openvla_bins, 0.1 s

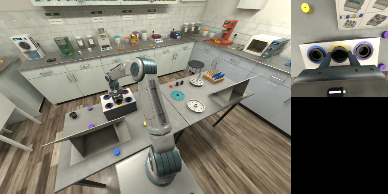R -228 32 826, 6 79 61, -91 30 -29, 53. Base. Camera 1623, 0 -71 -71

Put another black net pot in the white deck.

128 130 130 128 128 128 110 128 128 128
